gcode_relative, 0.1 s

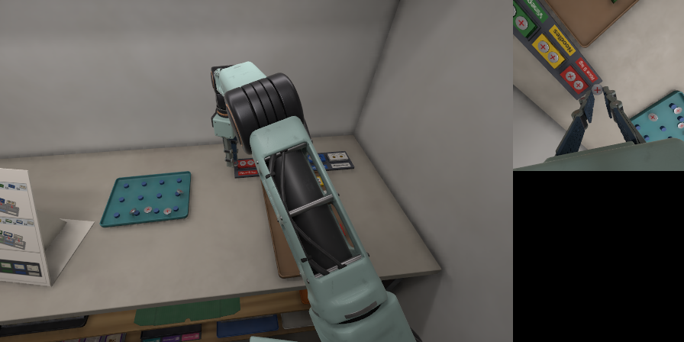R 611 291 82, 0 1 -100, -98 18 0, 23. Base. Camera 1 143 638, 71 7 -70, 10 -99 0

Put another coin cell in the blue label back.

G91 G1 X7.7 Y-22.4 Z0.4 A0.0 B0.0 C2.2 S16.9
